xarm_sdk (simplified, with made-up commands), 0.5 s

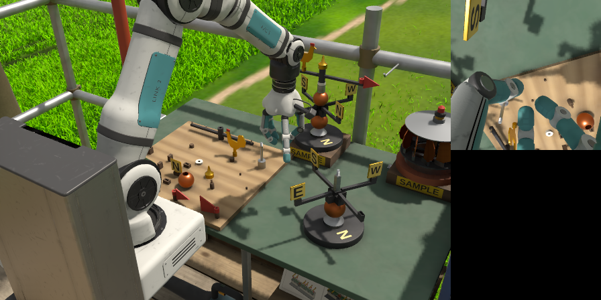R 574 -63 209, -1 4 -100, -30 95 4, 20, tips 0 -18 147, 113 -37 129, 11 14 146, -10 15 147, -112 -36 130. Base. Camera -421 -590 901, 68 49 -54, 56 -83 -5
arm.set_servo_cartesian([573.8, -63.1, 209.1, 177.9, 0.0, -162.7])
arm.set_gripper_position(106)
arm.move_thumb(0.0, -17.7, 146.5)
arm.move_index(112.5, -36.6, 129.3)
arm.move_middle(10.9, 14.2, 146.1)
arm.move_ring(-10.5, 14.6, 147.0)
arm.move_little(-111.7, -36.3, 130.3)
base.move(0.0, 0.0, 0.0)

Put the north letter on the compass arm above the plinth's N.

arm.set_servo_cartesian([544.2, 77.4, 184.5, 179.1, 0.6, -132.3])
arm.set_gripper_position(107)
arm.move_index(112.3, -37.0, 129.6)
arm.move_middle(11.3, 14.7, 146.6)
arm.move_ring(-10.3, 14.6, 147.0)
arm.move_little(-113.5, -36.6, 128.3)
base.move(-0.1, 0.1, 0.0)
